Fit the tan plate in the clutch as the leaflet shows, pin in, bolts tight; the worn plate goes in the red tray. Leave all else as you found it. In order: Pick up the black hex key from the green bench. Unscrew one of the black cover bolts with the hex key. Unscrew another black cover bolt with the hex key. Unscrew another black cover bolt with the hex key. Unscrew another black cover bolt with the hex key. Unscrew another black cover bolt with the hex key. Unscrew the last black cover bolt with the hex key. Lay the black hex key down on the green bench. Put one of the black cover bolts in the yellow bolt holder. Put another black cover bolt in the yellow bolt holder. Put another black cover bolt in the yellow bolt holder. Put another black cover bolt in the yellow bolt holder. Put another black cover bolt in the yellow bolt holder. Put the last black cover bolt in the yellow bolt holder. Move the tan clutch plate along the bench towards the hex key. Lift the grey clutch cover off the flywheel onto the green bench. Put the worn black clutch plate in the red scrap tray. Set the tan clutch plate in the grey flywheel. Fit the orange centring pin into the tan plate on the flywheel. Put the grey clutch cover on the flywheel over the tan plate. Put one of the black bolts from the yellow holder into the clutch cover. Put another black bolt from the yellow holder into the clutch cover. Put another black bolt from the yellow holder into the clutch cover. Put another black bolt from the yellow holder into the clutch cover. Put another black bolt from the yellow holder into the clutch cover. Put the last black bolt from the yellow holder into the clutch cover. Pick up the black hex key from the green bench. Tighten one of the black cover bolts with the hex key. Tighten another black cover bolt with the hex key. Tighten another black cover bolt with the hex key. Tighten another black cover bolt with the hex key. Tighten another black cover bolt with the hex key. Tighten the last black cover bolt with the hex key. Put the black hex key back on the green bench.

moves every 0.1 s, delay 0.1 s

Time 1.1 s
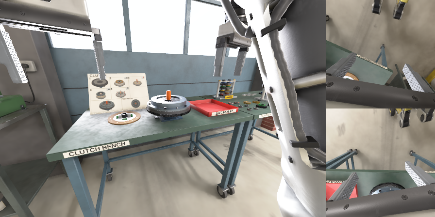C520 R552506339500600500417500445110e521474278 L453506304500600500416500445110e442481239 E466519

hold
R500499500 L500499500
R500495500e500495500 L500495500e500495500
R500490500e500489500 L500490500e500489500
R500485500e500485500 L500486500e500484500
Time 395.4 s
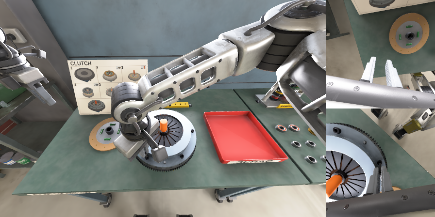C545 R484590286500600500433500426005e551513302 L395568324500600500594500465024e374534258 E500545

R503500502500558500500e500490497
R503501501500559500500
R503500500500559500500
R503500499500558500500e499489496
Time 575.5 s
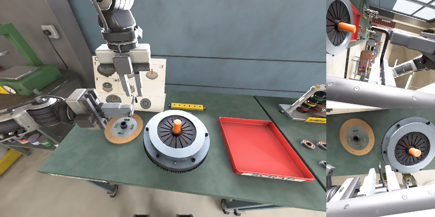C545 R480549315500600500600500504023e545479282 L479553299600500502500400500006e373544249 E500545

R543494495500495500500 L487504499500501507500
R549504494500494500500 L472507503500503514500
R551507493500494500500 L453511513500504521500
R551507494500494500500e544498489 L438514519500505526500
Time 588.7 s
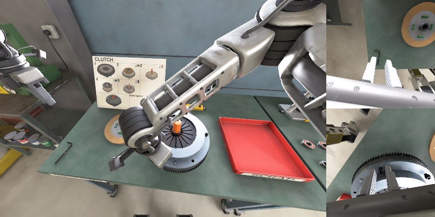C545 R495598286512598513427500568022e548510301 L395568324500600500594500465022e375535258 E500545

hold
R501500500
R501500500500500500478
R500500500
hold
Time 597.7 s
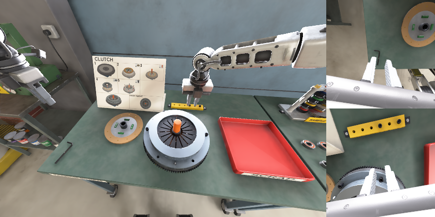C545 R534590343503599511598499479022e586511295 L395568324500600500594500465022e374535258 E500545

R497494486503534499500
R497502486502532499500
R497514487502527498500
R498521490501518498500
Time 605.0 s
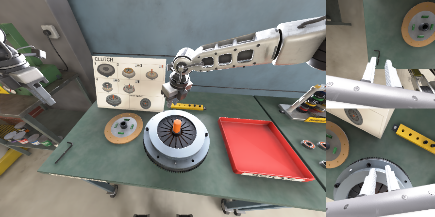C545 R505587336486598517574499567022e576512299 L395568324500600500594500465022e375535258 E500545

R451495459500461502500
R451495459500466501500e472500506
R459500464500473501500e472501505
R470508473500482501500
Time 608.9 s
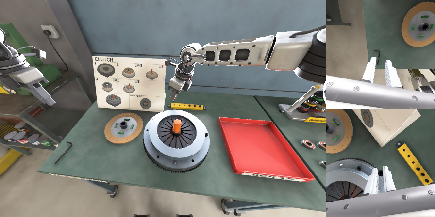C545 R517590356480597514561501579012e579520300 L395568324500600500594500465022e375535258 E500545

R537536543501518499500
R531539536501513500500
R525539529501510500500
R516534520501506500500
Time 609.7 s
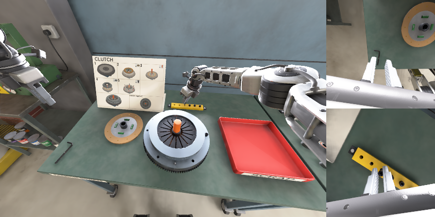C545 R534614375485597519578500562012e572538302 L395568324500600500594500465022e375535258 E500545

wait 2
R499501499
R499503499
R500505499
R500506500
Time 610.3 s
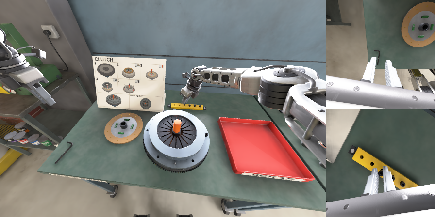C545 R534615374485597519579500562012e572539302 L395568324500600500594500465022e375535258 E500545

R500506500
R500505500
R500505500
R500506500
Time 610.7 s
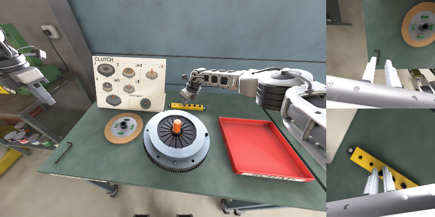C545 R534617374485597519578500562012e571540302 L395568324500600500594500465022e375535258 E500545

R500504500
hold
hold
R500500500500500500510
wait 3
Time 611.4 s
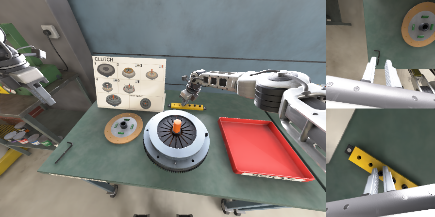C545 R534618374485597519578500562012e570541302 L395568324500600500594500465022e375535258 E500545

hold
hold
R500499500
R500495500
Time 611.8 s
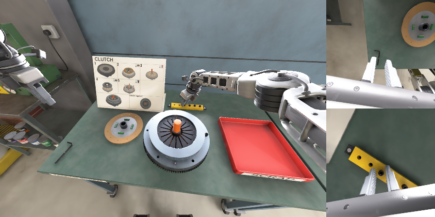C545 R534618374485597519578500562022e570541302 L395568324500600500594500465022e375535258 E500545

R501489500
R501483500
R498479498500501500500
R494474494500502500500
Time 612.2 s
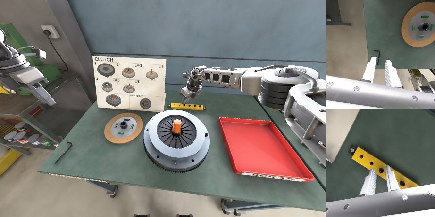C545 R534611374485597519579500561022e573536302 L395568324500600500594500465022e374535258 E500545

R487470486500503500500
R475469473501507500500
R465469463501511501500e506463496
R460470459501514501500
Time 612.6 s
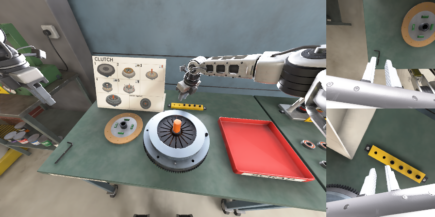C545 R525600366486597522583500555022e577528301 L395568324500600500594500465022e374535258 E500545

R459473457501516501500
R457479455501516501500
R461489458501514501500
R472506470501509500500
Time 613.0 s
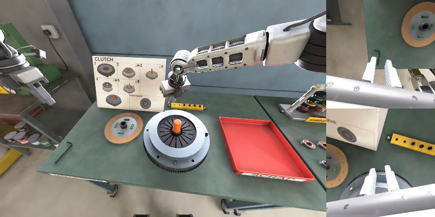C545 R505589345490596528594500533022e571510300 L395568324500600500594500465022e375535258 E500545

R484519482500504500500
R494523491
R499519496
R500509499
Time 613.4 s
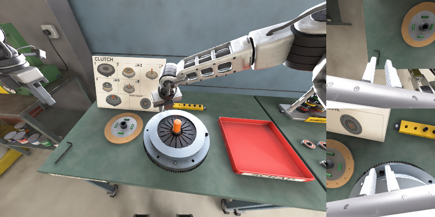C545 R501597340492596528596500530022e566513301 L395568324500600500594500465022e375535258 E500545

R500502500
hold
hold
R500500500500501500478
hold
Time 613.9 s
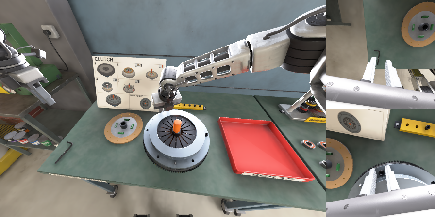C545 R501597340491596528596500529022e566513301 L395568324500600500594500465022e375535258 E500545

hold
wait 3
R500499500500499500500
R499498500500496500500
R499497500500494500500
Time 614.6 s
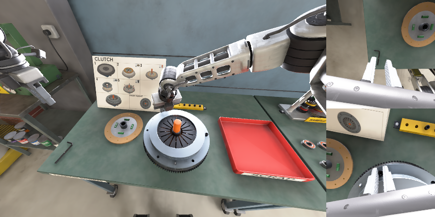C545 R501597340492596528595500530012e566513301 L395568324500600500594500465022e375535258 E500545

R499498500500492501500
R500499500500491500500
R500499500500491500500
R500499500500492500500
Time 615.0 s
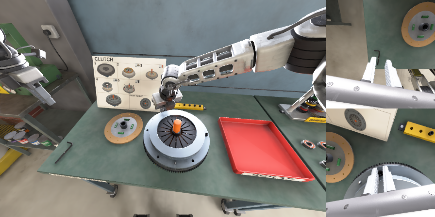C545 R501596340487596527590500543012e569514301 L395568324500600500594500465022e375535258 E500545

R500499500500493500500
R500495500500495500500
R500482500
R503472505500501500500
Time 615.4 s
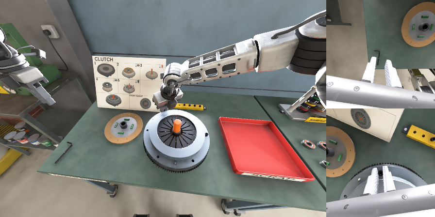C545 R501594340485596525587500550012e570514301 L395568324500600500594500465022e375535258 E500545

R514474520500504500500
R525485535500508500500
R532505545499512500500e503509502
R534523549500515500500
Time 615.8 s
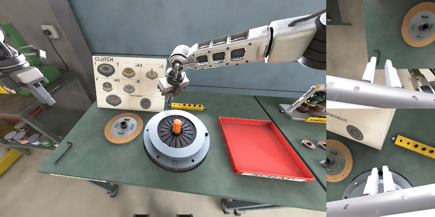C545 R508586351487596526591500542012e573511299 L395568324500600500594500465022e374535258 E500545

R532535548501514500500
R530541543501512500500
R525542536501510500500
R519539527501507500500
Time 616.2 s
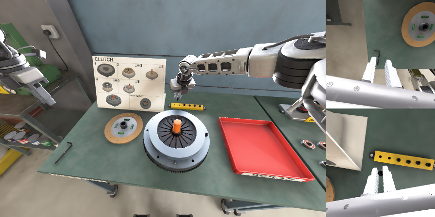C545 R524604372493596528598501522012e569527303 L395568324500600500594500465022e374535258 E500545

R510531514
R503522505
R499511501
hold
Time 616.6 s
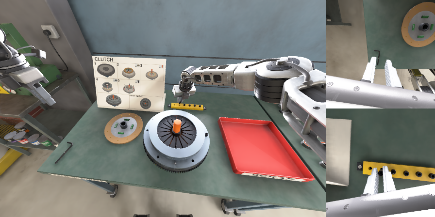C545 R527614375494596529598500519012e566534304 L395568324500600500594500465022e374535258 E500545

hold
hold
R500501501
R501503501
R500505500
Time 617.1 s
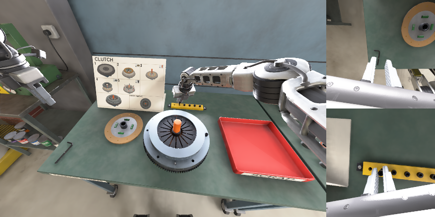C545 R527614376494596529598500519012e566535304 L395568324500600500594500465022e375535258 E500545

R500505500
R500506500
R500506500
R500506500
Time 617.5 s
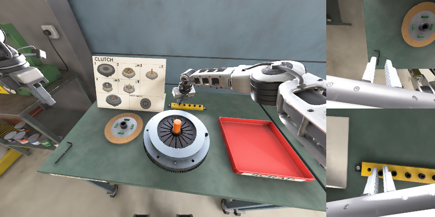C545 R527617376494596529598500519012e565537304 L395568324500600500594500465022e375535258 E500545

R500505500
R500503500
hold
hold
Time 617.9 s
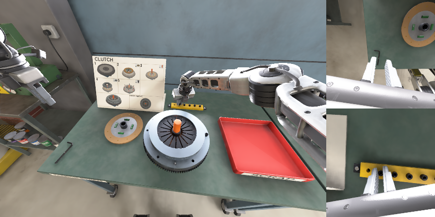C545 R527618376494596529598500519012e565537304 L395568324500600500594500465022e375535258 E500545

R499501500500500500510
hold
R500500500
hold
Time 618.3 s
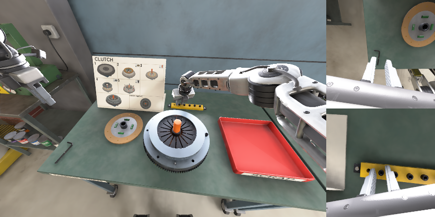C545 R527618376494596529598500519022e565538304 L395568324500600500594500465022e375535258 E500545

R500498500
R500494500
R500489500
R500483500
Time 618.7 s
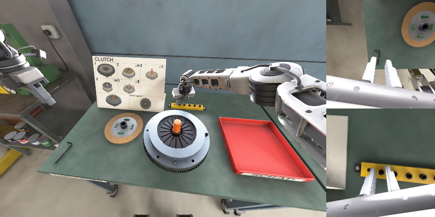C545 R527616376494596529598500519022e566536304 L395568324500600500594500465022e375535258 E500545

R501479498
R504475491500497500500
R507473482500493500500
R512472468501488500500
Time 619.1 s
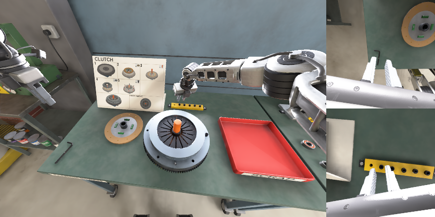C545 R528605372493595529597500524022e573528302 L395568324500600500594500465022e375535258 E500545

R515473457502483500500e548468480
R517473450502477501500e552473473
R517475446502471501500e554483467
R518479444502468502500e552492463
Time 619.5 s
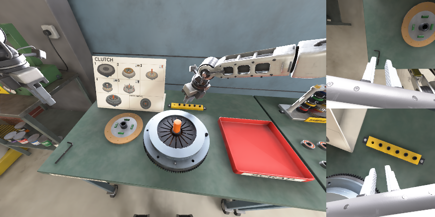C545 R535593351482594529584499555022e595516291 L395568324500600500594500465022e375535258 E500545

R518483443502467503500e549498459
R519487441501466503500
R519489440501467502500
R519490440501471502500
